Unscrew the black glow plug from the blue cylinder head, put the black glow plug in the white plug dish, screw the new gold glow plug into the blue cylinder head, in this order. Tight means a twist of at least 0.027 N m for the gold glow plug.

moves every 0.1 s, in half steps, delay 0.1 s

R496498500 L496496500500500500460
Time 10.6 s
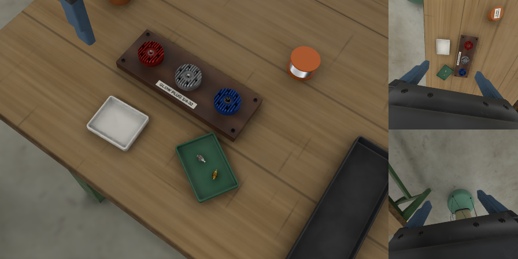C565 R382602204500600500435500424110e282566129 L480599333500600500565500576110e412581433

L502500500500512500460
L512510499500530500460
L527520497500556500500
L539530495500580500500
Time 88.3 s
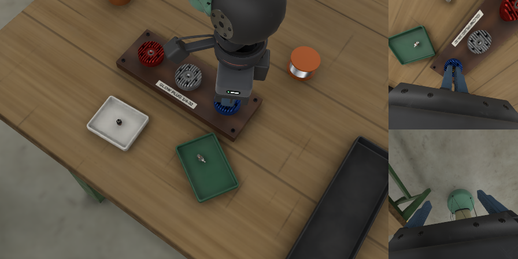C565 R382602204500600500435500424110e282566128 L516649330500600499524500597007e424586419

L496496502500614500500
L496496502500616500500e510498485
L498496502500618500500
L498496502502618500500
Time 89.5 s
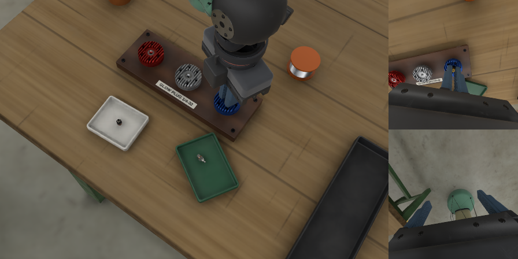C565 R382602204500600500435500424110e282566129 L516649330500600500539500408007e424587419

L496496502500618500500e510496485
L496496502500614500500
L496494502500612500500
L496494502500576500500e508494487
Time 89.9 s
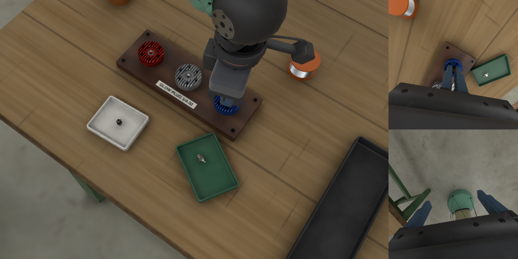C565 R382602204500600500435500424110e282566128 L516649330500600500458500409007e424587418

hold
hold
L496494502502500500500
hold
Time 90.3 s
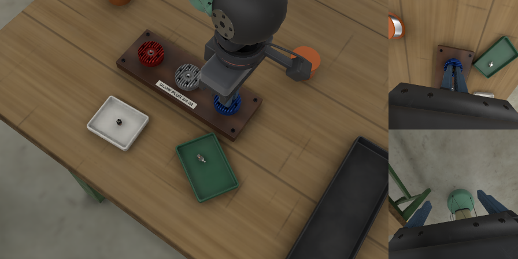C565 R382602204500600500435500424110e282566128 L516649330500600500438500422007e424587419

L496494502500500500510
L496494502500498500506
hold
L498496500
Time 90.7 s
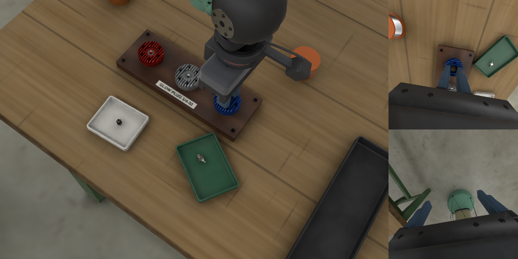C565 R382602204500600500435500424110e282566128 L516648331500600500438500422013e424587419

L498496500500498500500
L498496498500478500500
L498496500500452500500
L496496500500422500500
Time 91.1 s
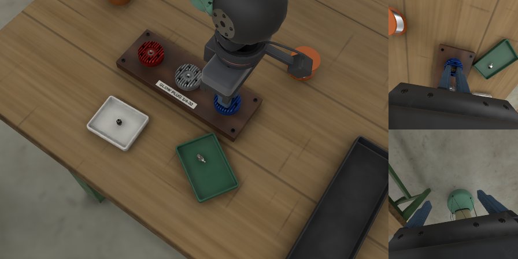C565 R382602204500600500435500424110e282566128 L516649330499600500446500416013e424586418

L496494502500398500500e510496485
L496494500500386500500
L498494500500384500500
L498498500500384500500e508494487
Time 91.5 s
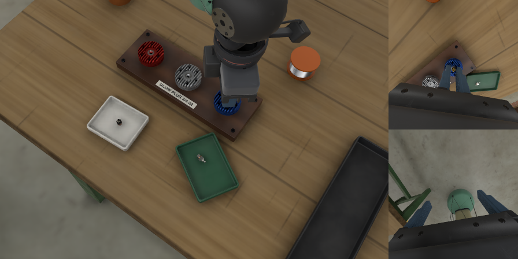C565 R382602204500600500435500424110e282566128 L516648330500600499515499401013e424587419

L498496500502382500500
L496494500502382500500
L496496500500384500500
L498496500500382500500e508494487
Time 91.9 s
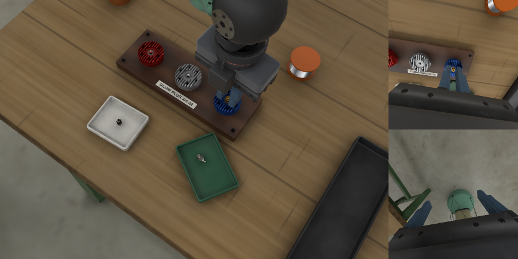C565 R382602204500600500435500424110e282566129 L516648330500600500584500445013e424586418

L498496500500384500500
L498494500500382500500
L496498502500380500500e508494487
L496496500500380500500
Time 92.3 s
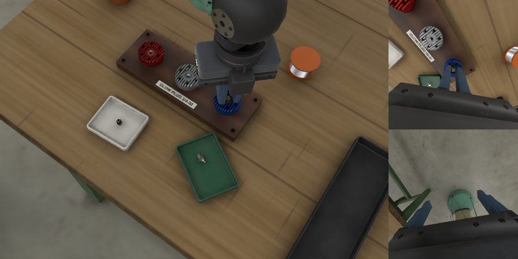C565 R382602204500600500435500424110e282566128 L516649330500600500596500526013e424586418

L496494500500386500500
L496496500500384500500
L498496500500384500500e512492481
L498496500500384500500
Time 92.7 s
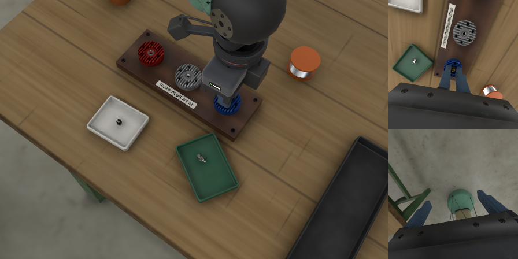C565 R382602204500600500435500424110e282566129 L516648330500600500545500589013e424586419

L498494500500386500500
L496498502500384500500e510498485
L496496500500382500500
L496494500500384500500e510490483
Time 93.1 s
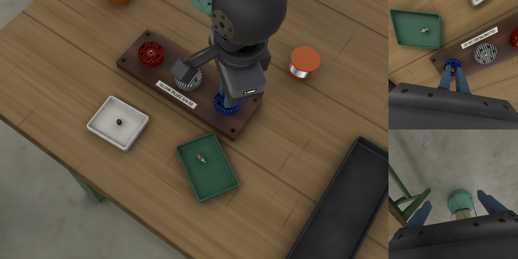C565 R382602204500600500435500424110e282566128 L516648330500600500464500593013e424586418

L498498500500384500500
L498494500500384500500
L496496502500384500500
L496496502500386500500e510494485
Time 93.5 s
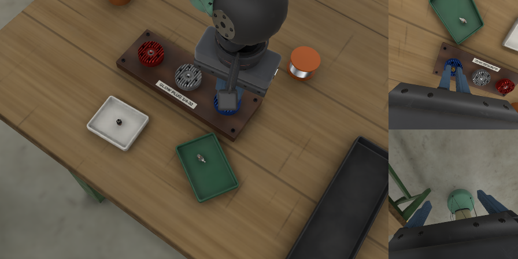C565 R382602204500600500435500424110e282566129 L516648330500600500407500536013e424585418

L496498500500382500500
L498496500500384500500
L498498500500412500500e510492483
L498496500500456500500
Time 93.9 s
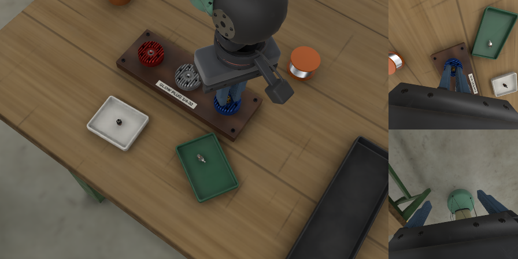C565 R382602204500600500435500424110e282566128 L516649331499600500410499456013e424585418

hold
hold
L496496502500502498487
hold
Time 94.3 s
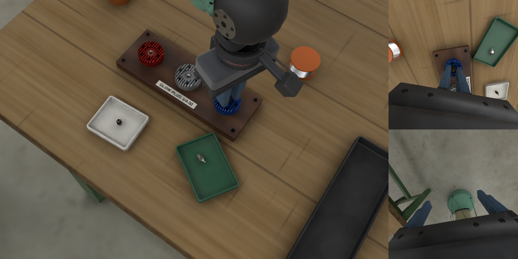C565 R382602204500600500435500424110e282566129 L516649330499600500415499447013e424584418

hold
hold
hold
L498496500502514500500
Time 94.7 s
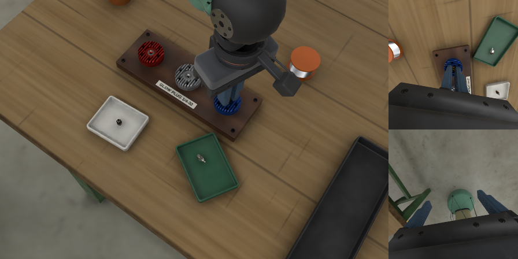C565 R382602204500600500435500424110e282566129 L516649330500600500415500448008e424584418

L498496500502538500500
L498496500500570500500
L498496500498596500500
L498496500500612500500e510498485
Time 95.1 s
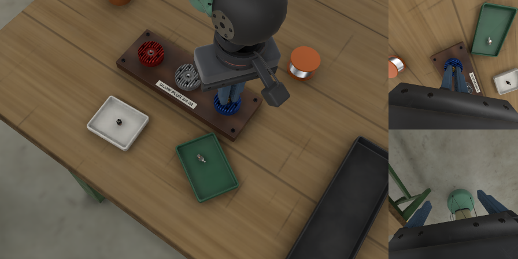C565 R382602204500600500435500424110e282566129 L516649331500600500402500480008e424585418

L496496500500616500500
L496496500500616500500
L496496500500616500500e508496487
L496496500500616500500
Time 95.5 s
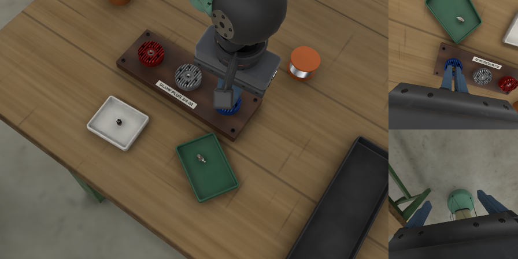C565 R382602204500600500435500424110e282566128 L517649330500600500419500558007e424586418

L496496500500618500500
L496496500500618500500e510498485
L496496502502618500500
L496496502502616500500
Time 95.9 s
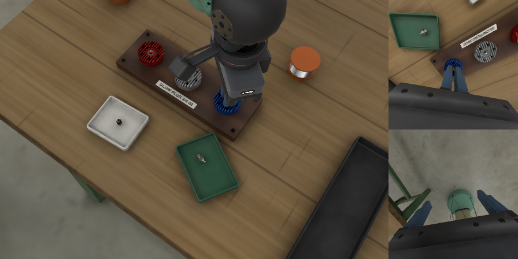C565 R382602204500600500435500424110e282566128 L516649330500600500490500600007e424586418

L496496502500614500500e510498485
L496496502500616500500
L496496502502616500500
L496496502502616500500e512496481
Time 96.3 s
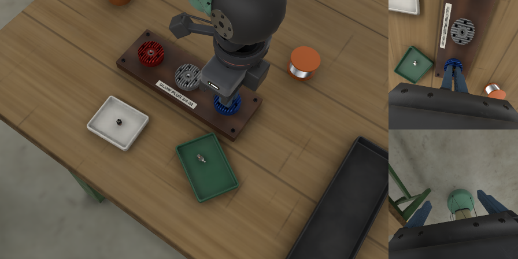C565 R382602204500600500435500424110e282566129 L516649330500600499566500575007e424586419

L496496502500618500500
L496496502500616500500
L496496502500618500500e510498485
L496496502500618500500
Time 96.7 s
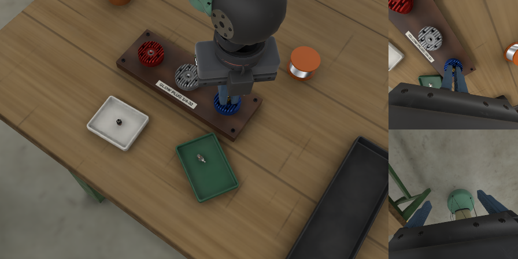C565 R382602204500600500435500424110e282566129 L516649330500600499600500500007e424587419

L498496502500618498500
L498496502500618498500e510498485
L498496502500616500500
L498496502502616500500
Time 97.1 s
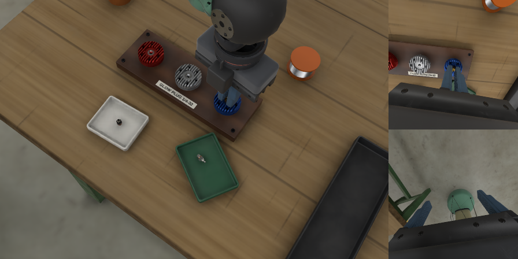C565 R382602204500600500435500424110e282566128 L516649330500600499567499426007e424587419

L498496502502618498500e508496487
L498496502500618498500
L498496502500616500500
L498496502500614500500e510500485
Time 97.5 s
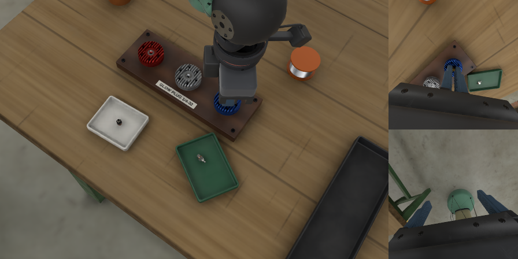C565 R382602204500600500435500424110e283566129 L516649330500600500489500401007e424587418

L498494502500598500500
L498494502500558500500
hold
hold
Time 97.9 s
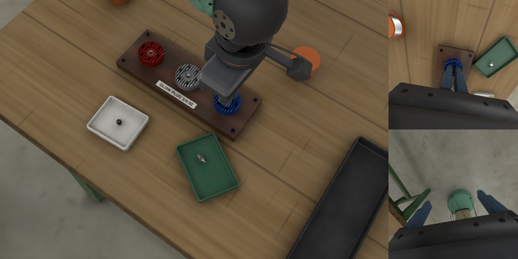C565 R382602204500600500435500424110e282566129 L516649330499600500438500422007e424587418

L498494500500498498510
L498494500500498498506
hold
L498496500500500500500
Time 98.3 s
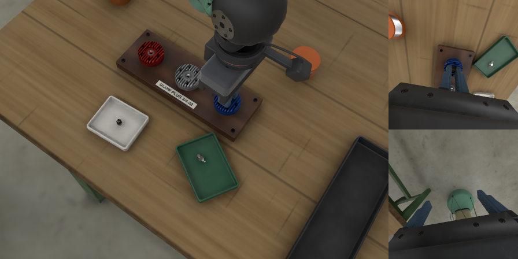C565 R382602204500600500435500424110e282566128 L516649330500600500438500422016e424587418

L496496500500498500500
L496496500500480500500
L496494502500456500500
L498496502500424500500e508494487
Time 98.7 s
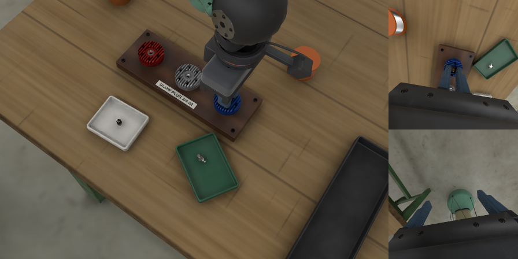C565 R382602204500600500435500424110e282566128 L516648330500600500446500416013e424587418

L498496500500400500500
L498494498500386500500
L496496500500384500500e510496485
L496496500500382500500
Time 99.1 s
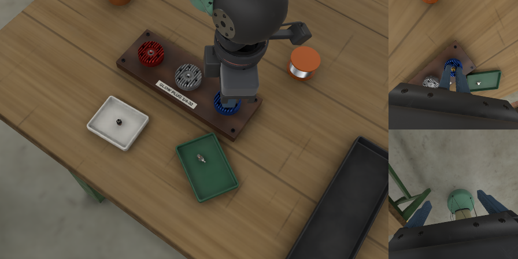C565 R382602204500600500435500424110e282566128 L516648330499600500514500401013e424587418

L496496500500386500500e508492487
L498496502500382500500
L498494500500384500500
L496496500500382500500e510496485
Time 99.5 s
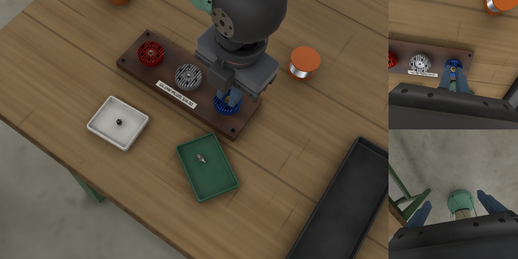C565 R382602204500600500435500424110e282566128 L516648331500600499583500444013e424586419

L496496500502382500500
L498494500500382500500
L498496500500384500500e510492483
L498498502500386500500
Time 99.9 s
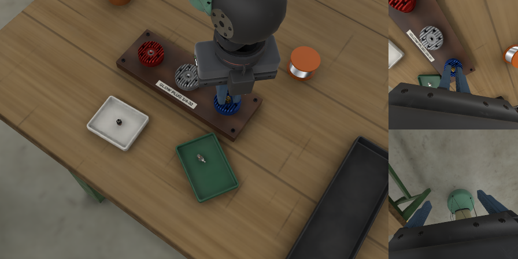C565 R382602204500600500435500424110e282566128 L516648330500600500597500524013e424586419

L496494500500382500500
L496498500500384500500
L498496500500384500500e512494481
L498496500500384500500
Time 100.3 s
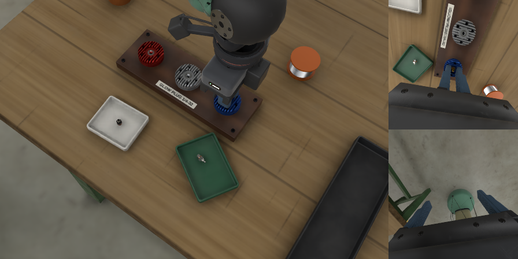C565 R382602204500600500435500424110e282566129 L516649330500600500547500588013e424586418

L496494500500384500500
L496496500500386500500e508494487
L498496500500384500500
L498494500500382500500
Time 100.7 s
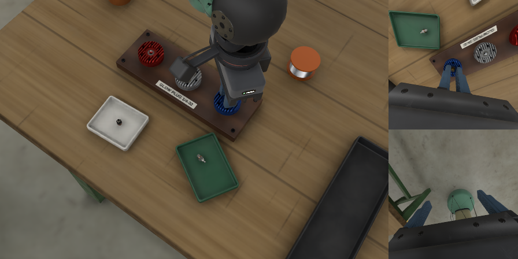C565 R382602204500600500435500424110e282566129 L516649330500600500467500594013e424586418

L496498502500382500500e510496485
L496496502500382498500
L496494500500382498500
L496496500500384500500e510492483
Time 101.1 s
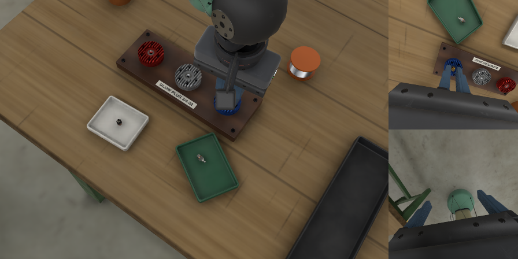C565 R382602204500600500435500424110e282566128 L516648330500600500407500538013e424585418

L498496500500384500500
L498496500500384500500
L496500502500406500500
L496498500500452500500
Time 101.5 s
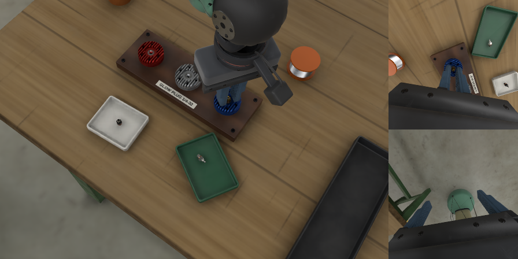C565 R382602204500600500435500424110e282566129 L516649330499600500409500458013e424585418

hold
hold
L498498502500500500487
hold
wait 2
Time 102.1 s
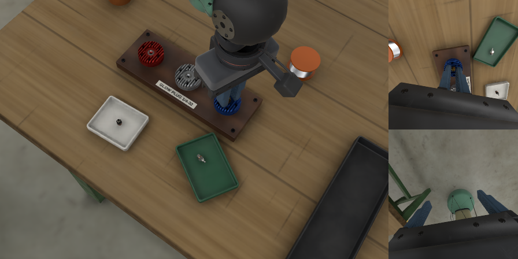C565 R382602204500600500435500424110e282566129 L516649330500600500415500447013e424585418

hold
hold
L498498500500504500500
L498498500500526500500e510492483
L498498500500552498500
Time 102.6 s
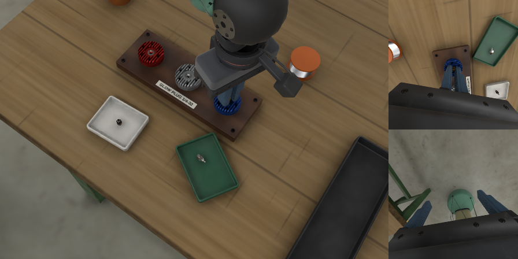C565 R382602204500600500435500424110e283566129 L516649330499600500414499449008e424585418

L498498502500582498500
L498498502500604500500e510498485
L498498502500616500500
L496498500500616500500
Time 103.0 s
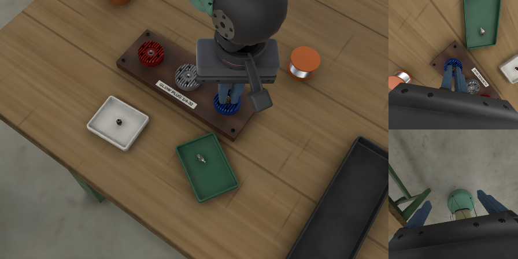C565 R382602204500600500435500424110e283566129 L516649330500600500400500509007e424585418

L496498500500616500500e508496487
L496498500500618500500
L496498500500620500500
L496498502500618500500e510498485
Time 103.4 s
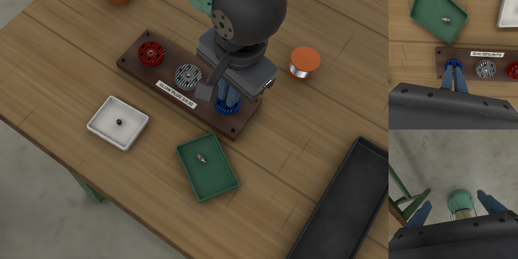C565 R382602204500600500435500424110e283566129 L516649330500600500439500579007e424585418

L496498502500618500500
L496498502502618500500
L498498502502616500500e508498487
L498498502500618500500
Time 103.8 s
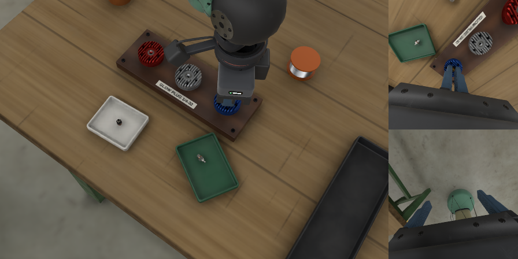C565 R382602204500600500435500424110e282566129 L516649330500600500518500598007e424586418

L498498502500620500500
L498498502500618498500e510496485
L498498502502618498500
L498498502502616498500
